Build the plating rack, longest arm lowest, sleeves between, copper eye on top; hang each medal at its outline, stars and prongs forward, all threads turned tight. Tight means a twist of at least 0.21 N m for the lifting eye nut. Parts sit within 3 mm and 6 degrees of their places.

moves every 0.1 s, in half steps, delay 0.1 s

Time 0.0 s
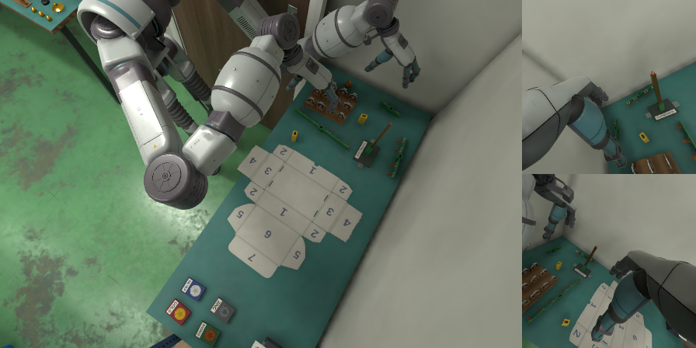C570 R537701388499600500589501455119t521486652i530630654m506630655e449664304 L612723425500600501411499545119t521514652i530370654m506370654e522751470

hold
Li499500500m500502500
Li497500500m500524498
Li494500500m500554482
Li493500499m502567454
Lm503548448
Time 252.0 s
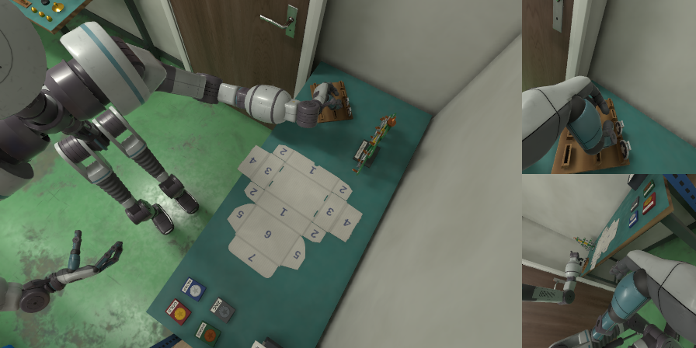C570 R349774287526502597593527475119t521486652i530630654m506630655e229692246 L583778438577562516521499402006t524461633i526423635m509445593e442765442

L539518506506500501500
L533514503504500500500
L524510501
L517508501
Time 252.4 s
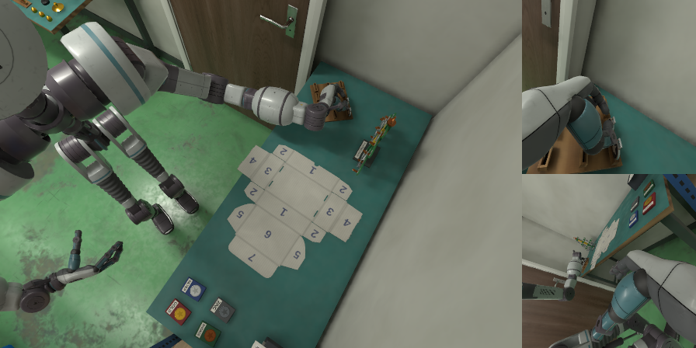C570 R349774287526502597593527475119t521486652i530630654m506630655e229692246 L591782439577561518520504402006t524461633i526423635m509445593e448763440

L508504502
L503500501
hold
Lt500496500i500504500
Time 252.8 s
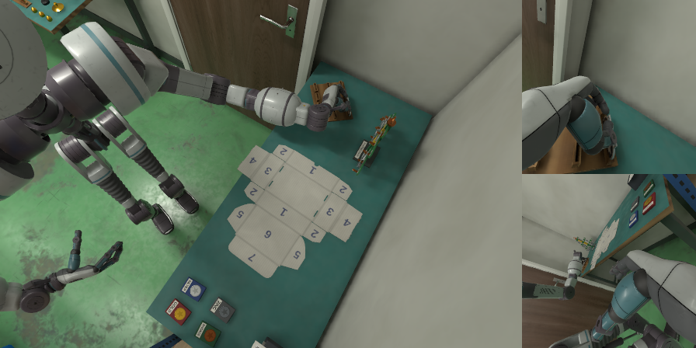C570 R349774287526502597593527475119t521486652i530630654m506630655e229692246 L593783439577561518520504402006t524461633i526423635m509445593e450763439

Lt500494500i500505500
Li500505500
Li501505500
Lt500502500i500501499
Lt501500499i501503498m500500498
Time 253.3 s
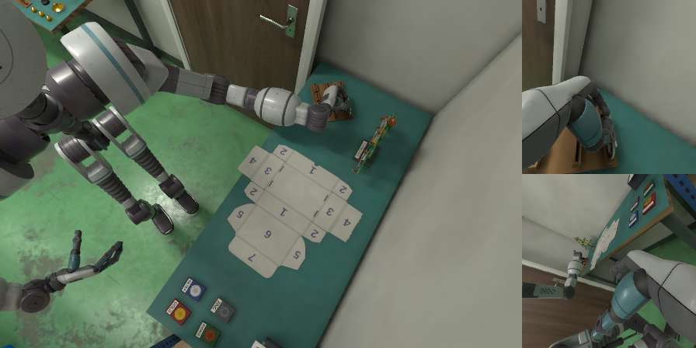C570 R349774287526502597593527475119t521486652i530630654m506630655e229692246 L593782439577561518520504402000t524456633i527427636m509445593e450763439

Lt501497497i501504497m500501496
Lt501495498i501504498
Li501505498m500500496
Lm500500496
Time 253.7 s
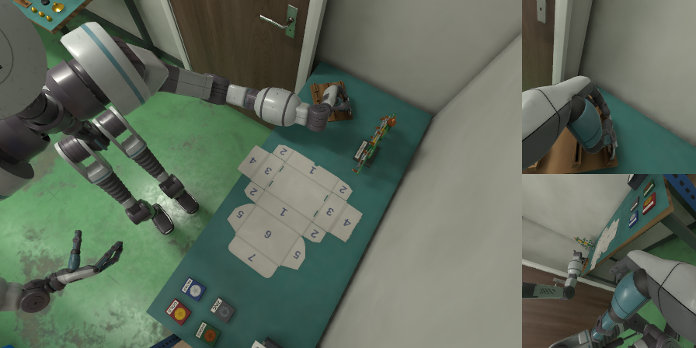C570 R349774287526502597593527475119t521486652i530630654m506630655e229692246 L593783439577561518520504402000t524457633i527428635m509446590e450763439

Lt500494498m500500496
Lm500500496
hold
L500496500m500500496
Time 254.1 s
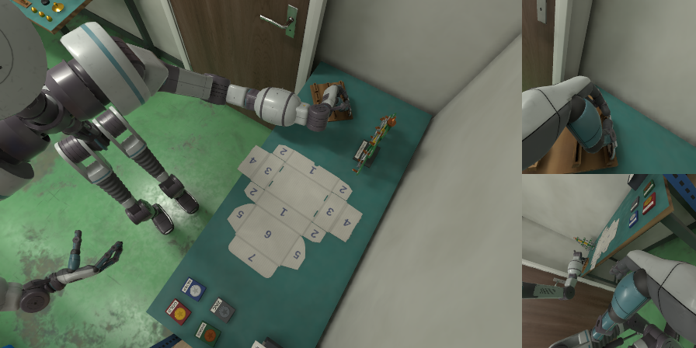C570 R349774287526502597593527475119t521486652i530630654m506630655e229692246 L593783439577561518520504402000t524457633i527428635m509446585e450763439

L500486500
L502470496i501506497m500500497
L502452492500502500500m500499498e511490510
L502438477498506501500e514488510
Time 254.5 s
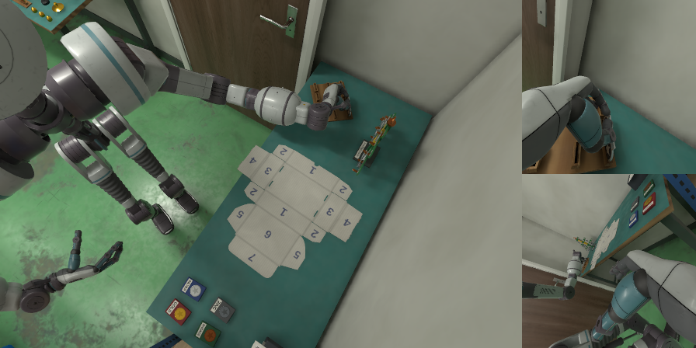C570 R349774287526502597593527475119t521486652i530630654m506630655e229692246 L594778439577561518520504402000t524457633i527428635m509446580e451762440

L502432458497510502500e515488505
L505434436496516500500e516490499
L506440419497522499500e513494499
L506454407497528499500e511496495
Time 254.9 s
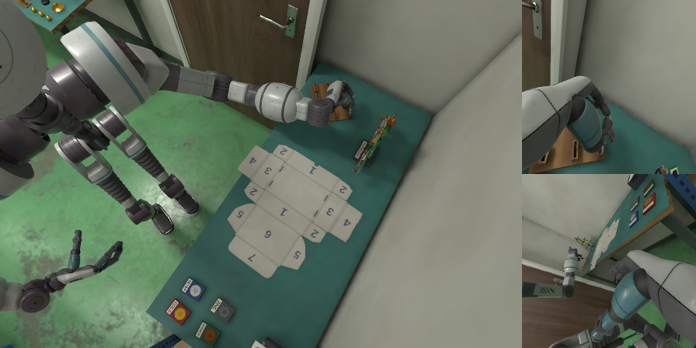C570 R349774287526502597593526475119t521486652i530630654m506630655e229692246 L594766430578562511513502401000t524457633i527428635m509445580e453760441

L506464400496530498500e508498495
L506476395496532498500e507498496
L505486394496534498500e507500496
L506490395495534496500e506498494
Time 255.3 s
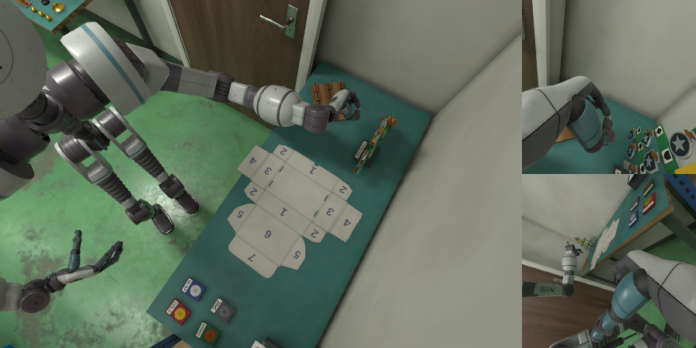C570 R349774287526502597593527475119t521486652i530630654m506630655e229692246 L595758409579561494492500400000t524457633i527428635m509445580e456759439

L505496398495534496500e506498494
L505496410498530497500e507498496
L503500425499526498500e508498497
L504498446496518498500e506498499
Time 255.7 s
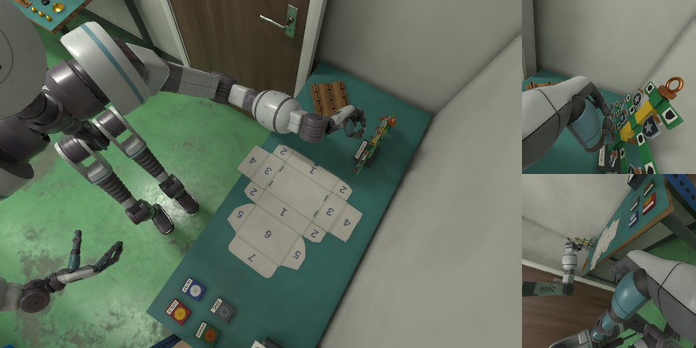C570 R349774287526502597593527475119t521486652i530630654m506630655e229692246 L597757386576559475470499405000t524457633i527428635m509445580e458759438

L502498466497512499500
L500500481499508498500
L500500493
hold
